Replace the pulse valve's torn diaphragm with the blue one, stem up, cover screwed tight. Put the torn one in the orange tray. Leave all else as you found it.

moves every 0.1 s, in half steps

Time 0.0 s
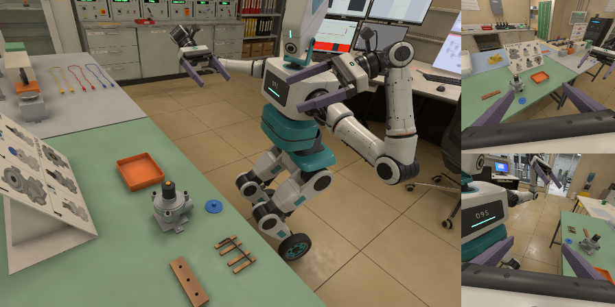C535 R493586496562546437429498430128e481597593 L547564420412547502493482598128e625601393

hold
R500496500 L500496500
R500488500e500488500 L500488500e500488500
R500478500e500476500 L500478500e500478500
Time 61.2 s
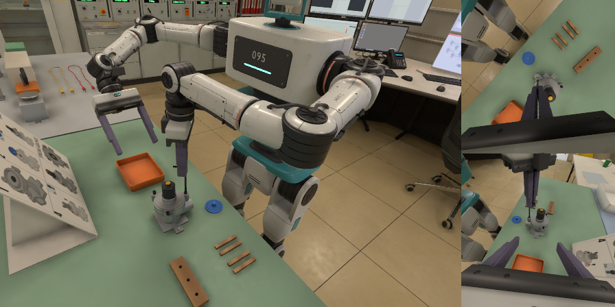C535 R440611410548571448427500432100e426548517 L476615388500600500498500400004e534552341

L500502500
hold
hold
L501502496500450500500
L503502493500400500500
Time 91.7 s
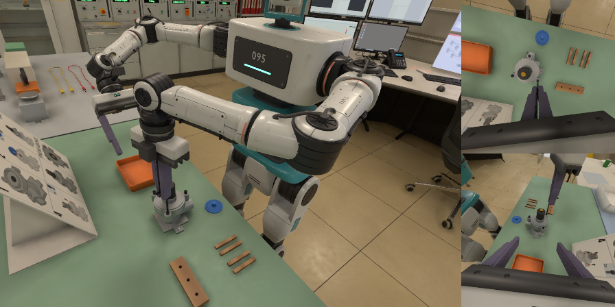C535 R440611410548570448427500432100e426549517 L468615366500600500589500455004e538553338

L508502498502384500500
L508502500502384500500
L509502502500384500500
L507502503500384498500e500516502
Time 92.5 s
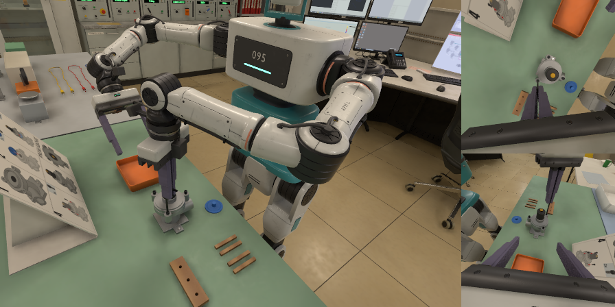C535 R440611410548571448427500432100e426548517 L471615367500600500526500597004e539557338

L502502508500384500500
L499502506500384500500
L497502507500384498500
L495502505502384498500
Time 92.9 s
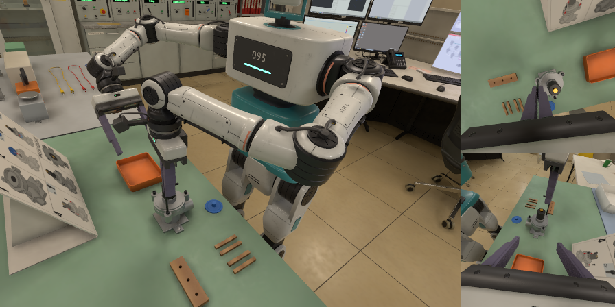C535 R440611410548571448427500432100e426548517 L470615369500600500441500581004e538559339

L495502505500384500500
L495502503500384500500
L492502502500384500500
L492502500500384498500
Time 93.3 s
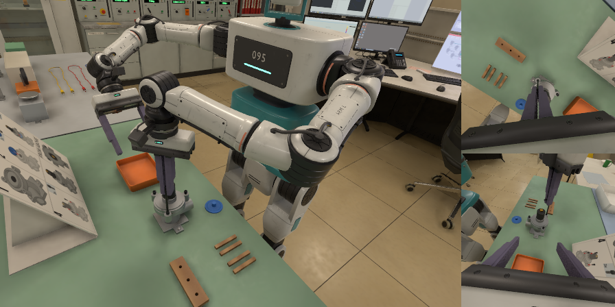C535 R440611410548571448427500432100e426548517 L469615370500600500400500506004e537561340

L493502497500382498500
L493502495500382500500
L495502495500392500500
L497496497500434500500
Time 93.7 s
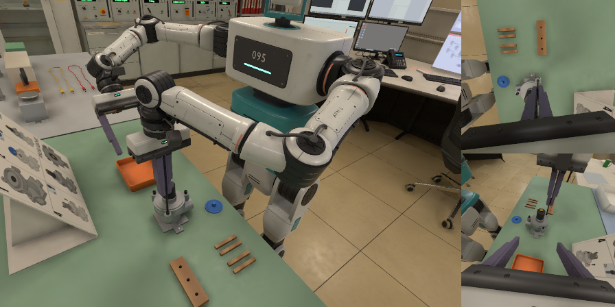C535 R440611410548571448427500432100e426548517 L467615369500600500431500427004e536563342

L500492498500486500500
L502490502500546500500
L505494505500594500500
L507498505500614500500e508470488
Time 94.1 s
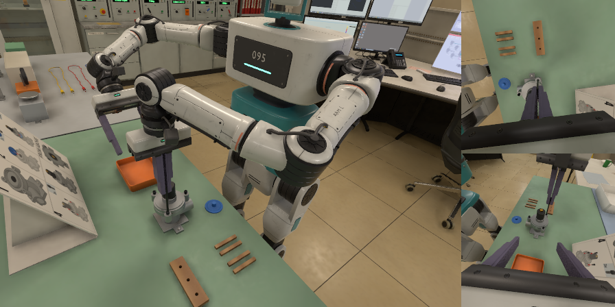C535 R440611410548571448427500432100e426548517 L468614369500600500414500449004e536562341

L507500503500616500500
L506500501500616500500
L508500498500616500500
L507500496500616502500
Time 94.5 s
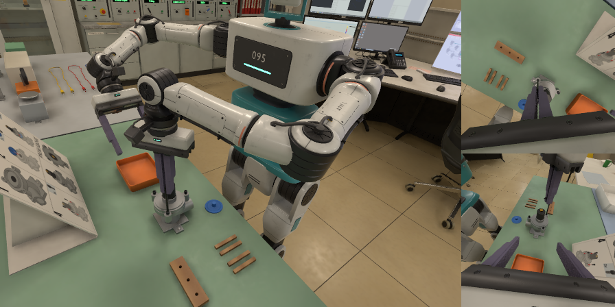C535 R440611410548571448427500432100e426548517 L470614370500600500406500534004e537557339

L507500494500616502500
L505500495500616500500
L503500493500618500500
L502500491500618500500
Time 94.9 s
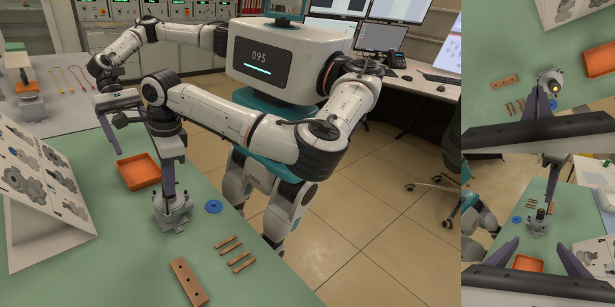C535 R440611410548570448427500432100e426548517 L471614368500600500468500595004e539556338

L500500492500616500500
L499500494500616500500
L497500495500618500500
L494498493500618500500
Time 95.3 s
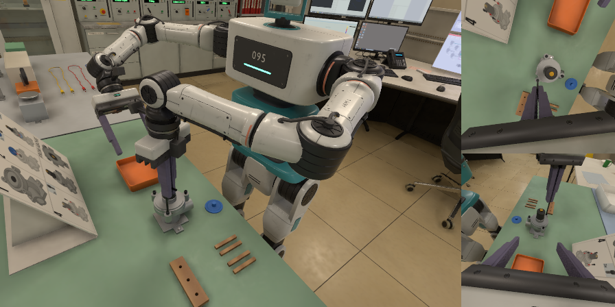C535 R440611410548571448427500432100e426548517 L471614367500600500554500584004e539554337

L495498495500616500500
L493500497500616500500
L493500497500618500500
L494500499500618500500
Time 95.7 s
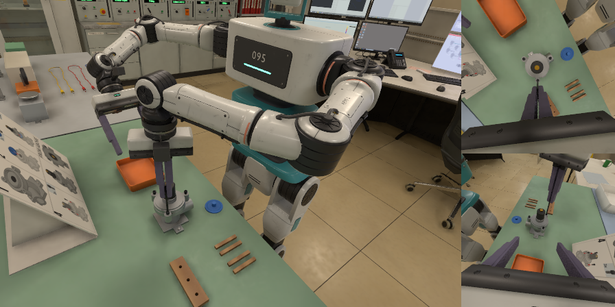C535 R440611410548571448427500432100e426548517 L469614366500600500599500511004e539553338

L492500500500616500500
L492500502500616500500
L493500504500616500500
L495500505500604502500
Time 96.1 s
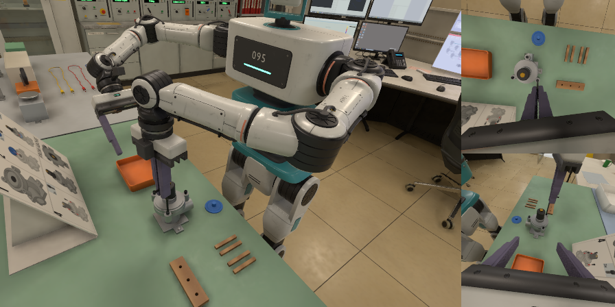C535 R440611410548571448427500432100e426548517 L468614366501600500571500430004e537552339

L497500507500588502500
L499500504500562500500
L498502502500534500500
L500506500500514500500
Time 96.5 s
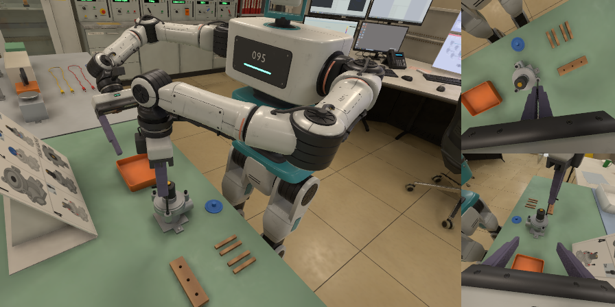C535 R440611410548571448427500432100e426548517 L467614367500600500530500405004e537551339

L502510500
L500508500
hold
L500502500
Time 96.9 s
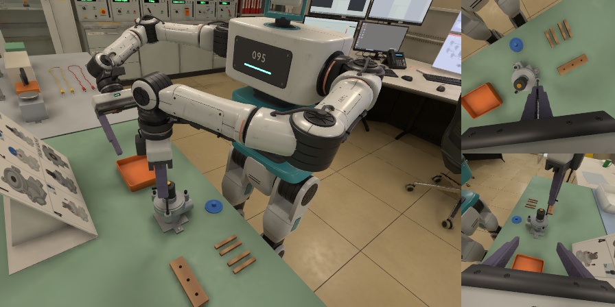C535 R440611410548571448427500432100e426548517 L467615367500600500528500404004e537552339

hold
L500502500500492500500
L502502498500450500500
L503502495500406500500
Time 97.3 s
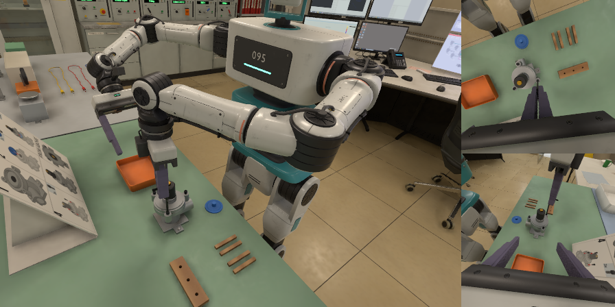C535 R440611410548571448427500432100e426548517 L467615367500600500552500415004e537552339

L505502495500388500500
L507502494500384500500
L507502496500384500500
L508502498502384500500
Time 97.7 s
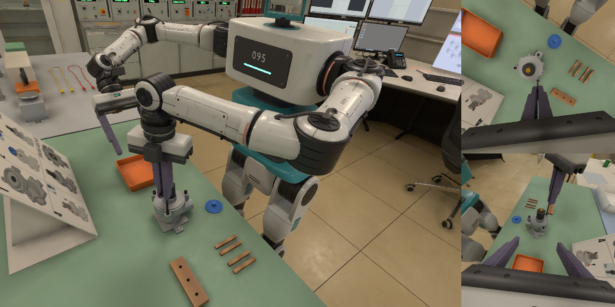C535 R440611410548571448427500432100e426548517 L469615366500600500599500486004e538553338

L508502500502382500500
L509502502500382498500
L507502503500384498500
L507502505500384500500
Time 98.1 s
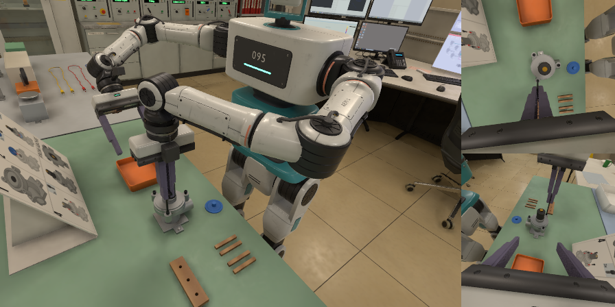C535 R440611410548570448427500432100e426548517 L470615366500600500573500568004e539554338

L505502505500384500500
L503502505502384500500
L502502508500384498500
L502502508500384498500
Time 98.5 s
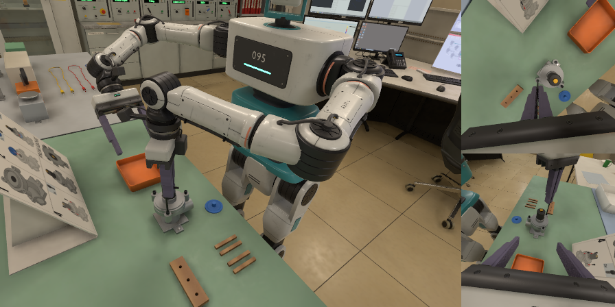C535 R440611410548571448427500432100e426548517 L471615368500600500493500600004e539555338

L499502506500384500500
L497502507500382500500
L495502505500382498500
L495502505502384500500
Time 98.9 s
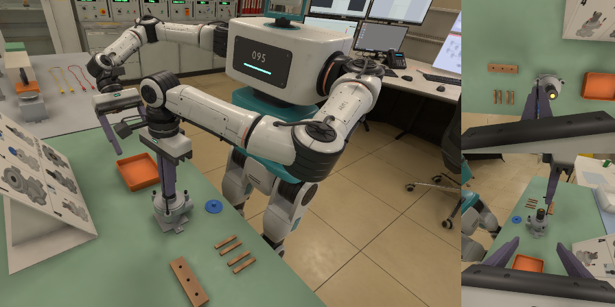C535 R440611410548571448427500432100e426548517 L470615369500600500418500557004e538557339

L495502503500384500500
L494502501500384500500
L492502500502384498500
L493502497502384498500
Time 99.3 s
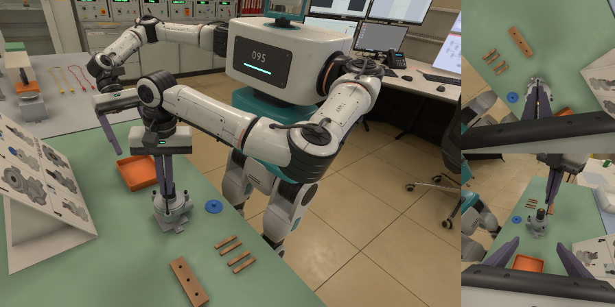C535 R440611410548571448427500432100e426548517 L468615370500600500404500473004e537559340

L493502497500382500500
L495502495500390500500
L497496497500434500500
L500492500500486500500
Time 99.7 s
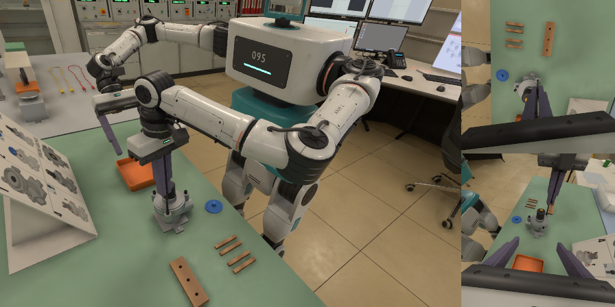C535 R440611410548571448427500432100e426548517 L467615369500600500438500422004e536560341

L502490502500546500500
L505494503500594500500
L507500503500612500500
L507500503500616500500
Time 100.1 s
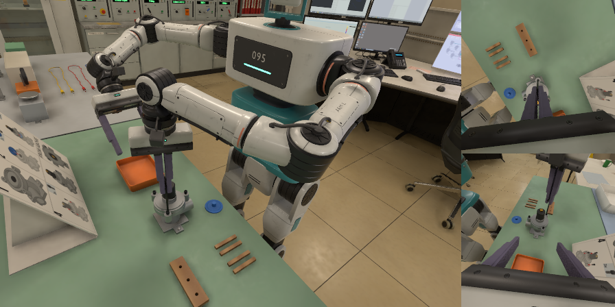C535 R440611410548571448427500432100e426548517 L469614369500600500402500479004e536558340

L506498501500616500500
L508500498500616500500
L507500496500618502500
L507500494500618502500
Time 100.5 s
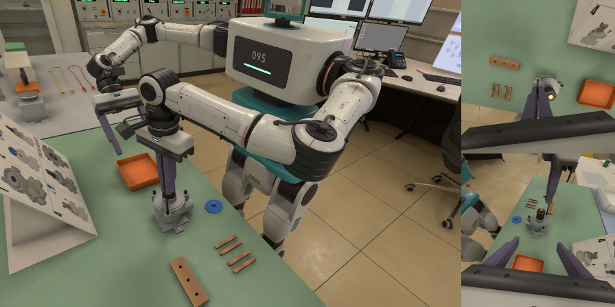C535 R440611410548571448427500432100e426548517 L470614369500600500423500563004e538556339

L505500495500616500500
L503500495500616500500
L503500493500616500500
L502500491500618500500
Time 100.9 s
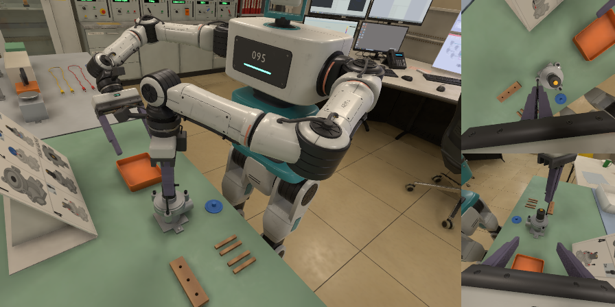C535 R440611410548571448427500432100e426548517 L471614368500600500501500600004e539555338

L498500492500618500500
L496500493500616500500
L495500495500616500500
L493498495500618500500
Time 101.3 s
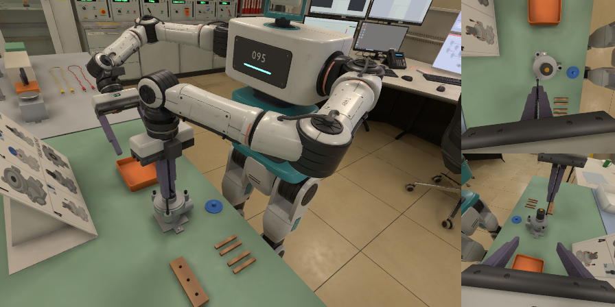C535 R440611410548571448427500432100e426548517 L470614366500600500578500562004e539553338

L493500497500618500500
L493500497500616500500
L494500499500616500500
L492500500500618500500
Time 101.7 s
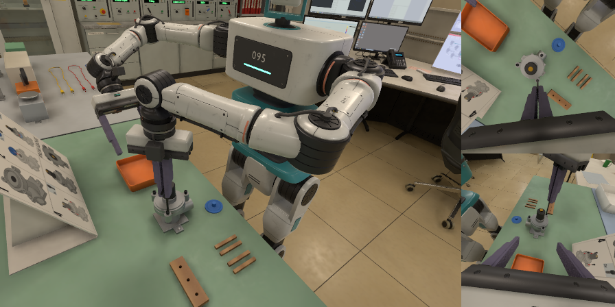C535 R440611410548571448427500432100e426548517 L469614366500600500597500478004e538552338

L492500502500618500500
L493500504500614500500
L495500505500604500500
L497500507500590500500
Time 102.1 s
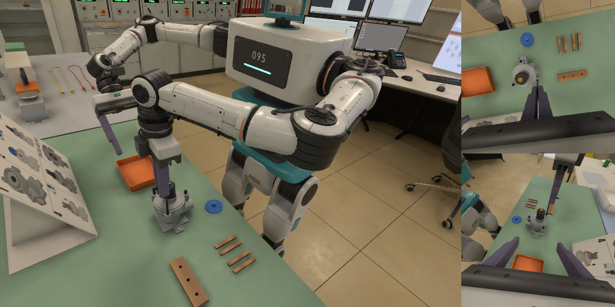C535 R440611410548571448427500432100e426548517 L467614367500600500550500413004e537551339

L499500504500560500500
L498502502500532500500
L500506500500514500500
L500510500
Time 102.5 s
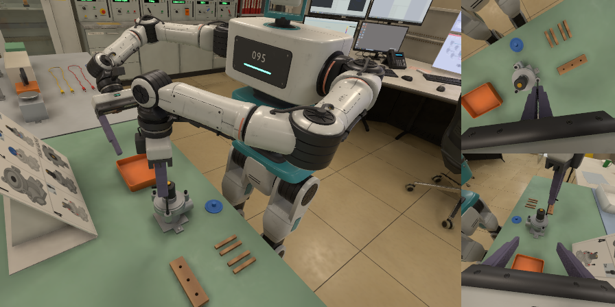C535 R440611410548571448427500432100e426548517 L467615367500600500529500404004e536551339

hold
L500502500500500500500
hold
hold
L503502497500452500500
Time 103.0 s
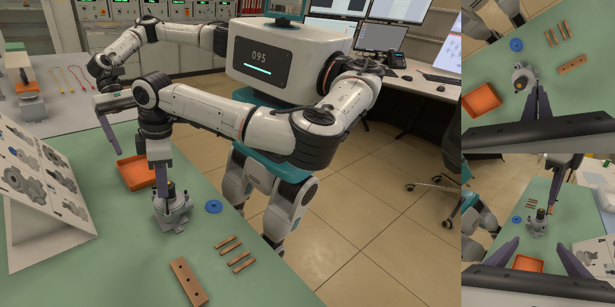C535 R440611410548571448427500432100e426548517 L467615367500600500533500406004e536551339

L505502493500402500500
L505502493502384500500
L507502494502384500500
L507502496500384500500
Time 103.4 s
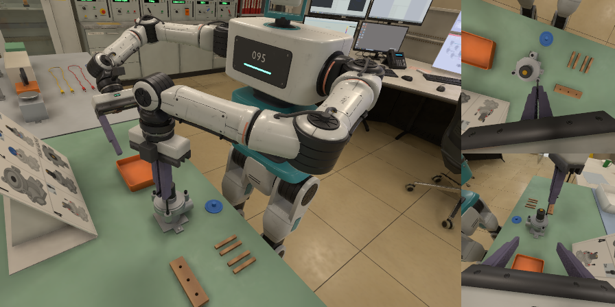C535 R440611410548571448427500432100e426548517 L468615366500600500593501464004e538552338

L508502498500384498500
L508502500500382498500
L509502502500382500500
L507502503500384500500
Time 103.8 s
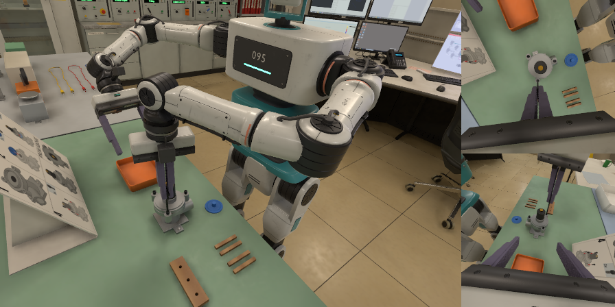C535 R440611410548571448427500432100e426548517 L470615366500600500586500551004e539553337

L507502505500384500500e504514499
L505502505500384498500
L503502505500384498500
L502502508500384500500
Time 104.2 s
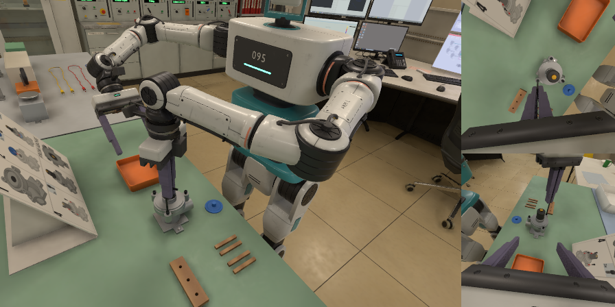C535 R440611410548571448427500432100e426548517 L471615367500600500515500599004e539556338

L502502508500384500500
L499502506500384500500
L497502507500384498500
L495502505500384498500
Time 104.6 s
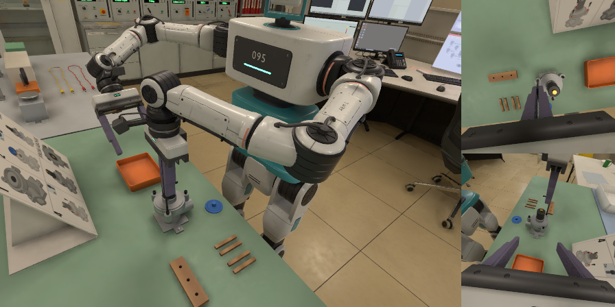C535 R440611410548571448427500432100e426548517 L470615369500600500433500574004e538557339

L495502505500384500500
L495502503500384500500
L494502501500384500500
L492502500500384500500
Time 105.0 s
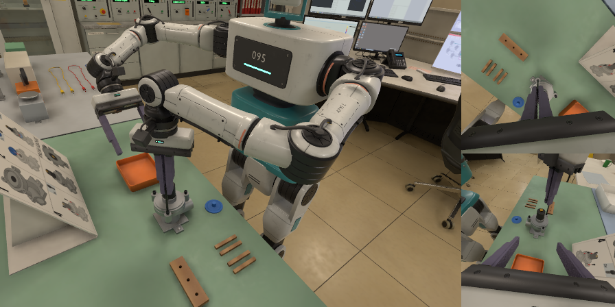C535 R440611410548571448427500432100e426548517 L469615370500600500400500495004e537559340

L493502497500384500500
L493502495500382500500
L495502495500390500500
L497496497500434498500
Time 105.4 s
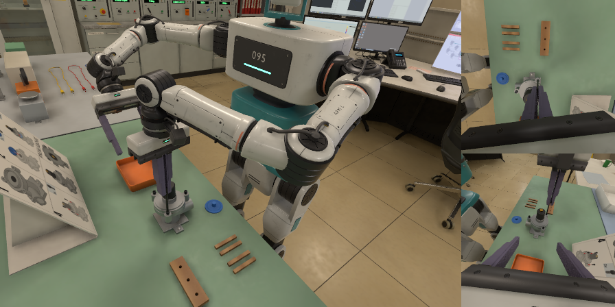C535 R440611410548571448427500432100e426548517 L467615369500600500436500424004e536561341

L500492498500486498500
L502490502500546500500
L505494503500594500500
L507498503500614500500
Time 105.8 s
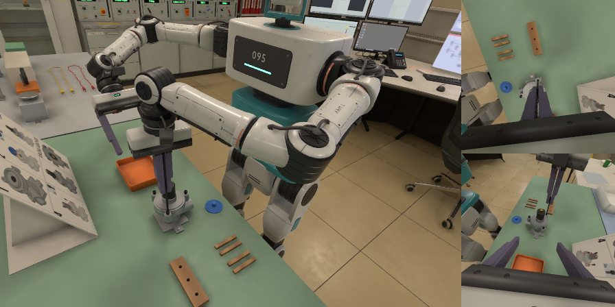C535 R440611410548571448427500432100e426548517 L468613369500600500409500459004e536559341

L507500503500616500500
L508500500500616500500
L508500498500616502500
L507500496500616502500
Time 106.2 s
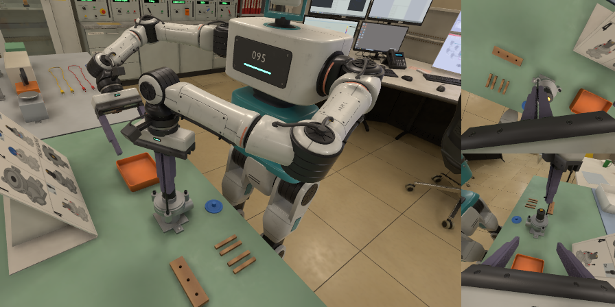C535 R440611410548570448427500432100e426548517 L470613369500600500411500545004e537557339

L505500497500616500500
L505500495500618500500
L503500493500618500500
L503500493500616500500
